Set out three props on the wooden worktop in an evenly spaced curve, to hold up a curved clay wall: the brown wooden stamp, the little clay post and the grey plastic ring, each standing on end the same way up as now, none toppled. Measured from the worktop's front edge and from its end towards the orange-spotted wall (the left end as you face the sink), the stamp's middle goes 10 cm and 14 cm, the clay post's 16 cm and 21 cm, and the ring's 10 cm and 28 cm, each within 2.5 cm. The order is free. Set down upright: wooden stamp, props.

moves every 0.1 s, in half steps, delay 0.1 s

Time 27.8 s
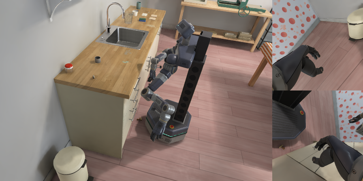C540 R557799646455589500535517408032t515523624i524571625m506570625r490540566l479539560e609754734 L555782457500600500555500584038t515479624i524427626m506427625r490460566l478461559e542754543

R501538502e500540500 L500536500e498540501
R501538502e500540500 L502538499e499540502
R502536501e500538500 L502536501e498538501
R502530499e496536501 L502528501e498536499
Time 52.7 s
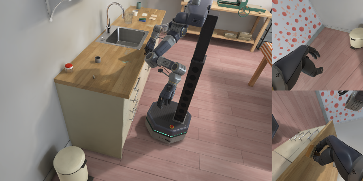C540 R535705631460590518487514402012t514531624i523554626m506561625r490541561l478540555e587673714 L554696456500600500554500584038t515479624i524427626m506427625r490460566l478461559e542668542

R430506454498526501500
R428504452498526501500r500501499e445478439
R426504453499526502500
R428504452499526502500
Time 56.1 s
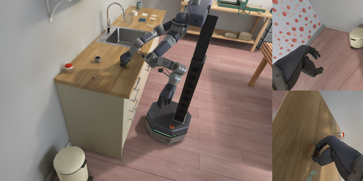C540 R489720601477590536434512426022t515526625i524560625m506566625r490542560l479540555e565659663 L554696456500600500554500584038t515479624i524427626m506427625r490460566l478461559e542668542

Rm500502500r500498503
Rr499500502l500500502
Rt500501500r500500502
hold
Rr500500501l500499501
hold
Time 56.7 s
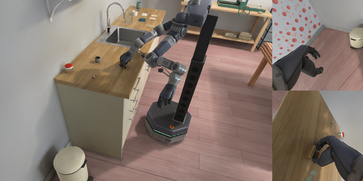C540 R489720601477590536434512426031t515523625i524570625m506570625r490540566l478539559e565659663 L554696456500600500554500584038t515479624i524427626m506427625r490460566l478461559e542668542

hold
R502486501
R503470503e492486507
R506448505e486480515
R510434512498502501500 L503498503
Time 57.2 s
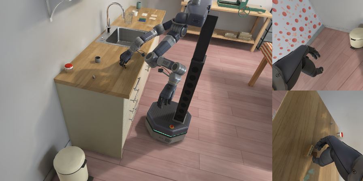C540 R489713602476590536434512426031t515523625i524570625m506570625r490540566l478539559e564657666 L554696456500600500554500584038t515479624i524427626m506427625r490460566l478461559e542668542

R521442542496508499500 L498498513498500499500
R534458573493512498500 L491500528
R543476592491516496500 L481502549496502495500
R547484597489518497500 L471504567493502492500
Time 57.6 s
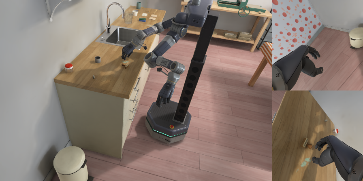C540 R494704612479592534429509430031t515523625i524570625m506570625r490540566l478539559e564659677 L553696460501600499554500584038t515479624i524427626m506427625r490460566l478461559e541670545

R546486595491516496500e535534586 L463508581493502490500
R546488595491516496500e541530578 L460508591493502490500
R546488595491518496500e550532571 L461508595493502490500
R546488595491518496500e554534565 L461508595493500490500
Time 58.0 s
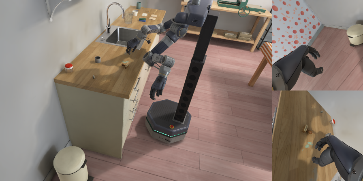C540 R505701635485595527420505440031t515523625i524570625m506570625r490540566l478539559e575669701 L543698481510599492556501583038t515479624i524427626m506427625r490460566l478461559e542682572

R548488594491516496500e559532560 L459508595495500489500
R546488595491516496500 L459508595494502487500
R546488593491516496500 L459508595492502488500e571528586
R546488593490516495500 L457510596493502490500
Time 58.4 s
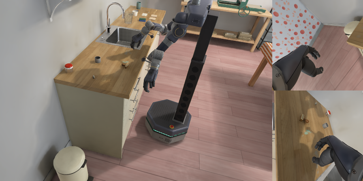C540 R515698656490597521413502451031t515523625i524570625m506570625r490540566l478539559e590676713 L534700502519597485556501583038t515479624i524427626m506427625r490460566l478461559e555690593

R546488593491518496500 L457508596495502489500
R546488595491518496500 L457508596494502487500
R546488593491516496500e573518522 L457508596492502488500
R543488592491516496500e570514519 L455510596493502490500
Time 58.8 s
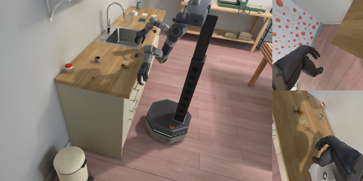C540 R524696674494599515408500461031t515523625i524570625m506570625r490540566l478539559e603681717 L526701520527594480557501582038t515479624i524427626m506427625r490460566l478461559e569693600

R541488584491514496500e561512509 L455510596495502489500
R535490571493512498500e549510504 L457510596495502489500
R525494549495510497500 L457510596493502490500
R515496531498506499500 L456510594492502488500
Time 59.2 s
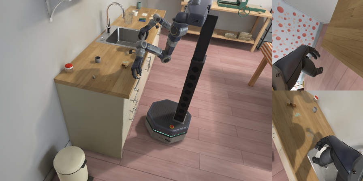C540 R532694691496600509404499470031t515523625i524570625m506570625r490540566l478539559e617684719 L517703541534590474558502581038t515479624i524427626m506427625r490460566l478461559e577694605

R508496514 L456510592494502487500
L456510594494502487500
L458510593492502488500
R502500499 L458508593493502490500
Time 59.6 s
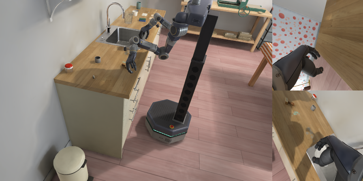C540 R533693693497600508404500472031t515523625i524570625m506570625r490540566l478539559e620685719 L506706565543584467560501580038t515479624i524427626m506427625r490460566l478461559e573689615

L458508593493502490500e468466547
L458510591493502490500
L458510591493502490500
L459510589492500488500
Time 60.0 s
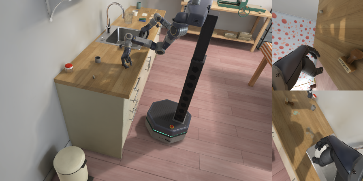C540 R533693694497600509404500472031t515523625i524570625m506570625r490540566l478539559e620685719 L497707586549578461561501579038t515479624i524427626m506427625r490460566l478461559e565681624

R501498498 L463508581495500489500
L470508569495502491500
L479506550496502495500
L488502531499500496500
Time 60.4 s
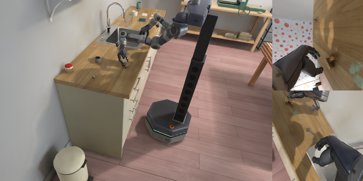C540 R533693694497600509404500472031t515523625i524570625m506570625r490540566l478539559e620685719 L490709600554572457561501579038t515479624i524427626m506427625r490460566l478461559e557674628

L496500514
hold
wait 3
R501500498 L501500498
R501500496 L501502496
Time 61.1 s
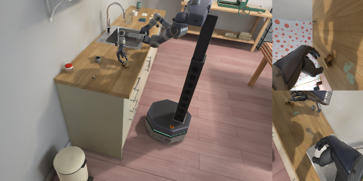C540 R533693694497600509404500472031t515523625i524570625m506570625r490540566l478539559e620685719 L489709603555572457561500579038t515479624i524427626m506427625r490460566l478461559e554671629

hold
L503500497
hold
hold
L501510498500498500500
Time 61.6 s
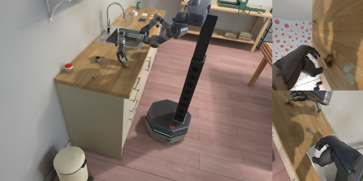C540 R533693693497600509404500472031t515523625i524570625m506570625r490540566l478539559e620685719 L489709603555572457561500579038t515479624i524427626m506427625r490460566l478461559e554671629

L501524498500496500500
L501536496500492500500
L503540495500490500500
L503532495
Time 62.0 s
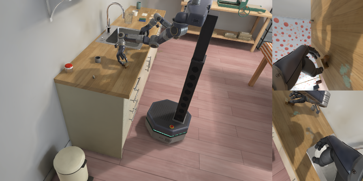C540 R533693693497600509404500472031t515523625i524570625m506570625r490540566l478539559e620685719 L489716603557572459558501582038t515479624i524427626m506427625r490460566l478461559e551671627

L501522498502496501500
hold
hold
L501498498
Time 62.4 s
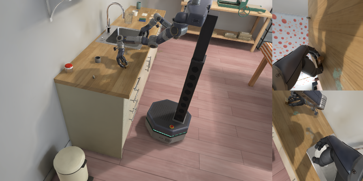C540 R533693693497600509404500472031t515523625i524570625m506570625r490540566l478539559e620685719 L489720603558572462555500583038t515479624i524427626m506427625r490460566l478461559e550671626

L501500498t500494500i500506500m500505500
hold
Li500506500m500505500
Lt500496500i500506500m500505500
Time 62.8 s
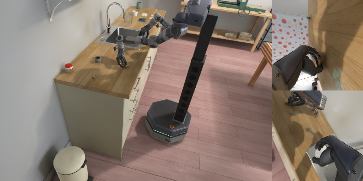C540 R533693693497600509404500472031t515523625i524570625m506570625r490540566l478539559e620685719 L489720603558572462555500583027t515474624i524432626m506432625r490460566l478461559e550671626

Lt500496500i500506500m500505500
Lt500496500i500506500m500505500
Lt500499500i500506500m500502500
Lt500501500i500506500m500499500
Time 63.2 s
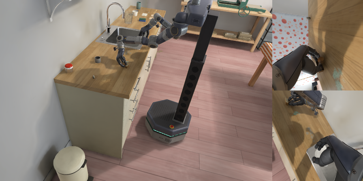C540 R533693693497600509404500472031t515523625i524570625m506570625r490540566l478539559e620685719 L489720603558572462555500583017t515470624i524440626m506437625r490460566l478461559e550671626

Li500506500m500498500
Li500507500
Lt500499500i500504500m500501500
Lt500493499i499503498m500504499r500500499l500500499
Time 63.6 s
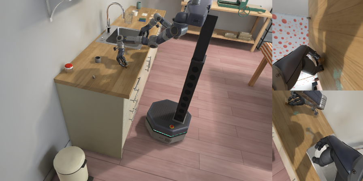C540 R533693693497600509404500472031t515523625i524570625m506570625r490540566l478539559e620685719 L489720602558572462555500583017t515472624i524446626m506435625r490460566l478461559e550671626

Lr500500497l501500498
Ll501500497
Lt501496499i499503499r500500497
Lr500499498l500499498
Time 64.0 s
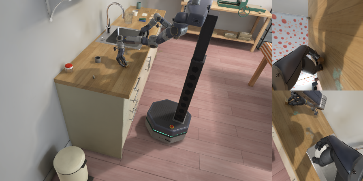C540 R533693693497600509404500472031t515523625i524570625m506570625r490540566l478539559e620685719 L489720603558572462555500583012t514469624i523446625m506439624r490460563l479461557e550671626

Li500504499r500499498
L501492498
L502480499
L503464495501500502500e508494512
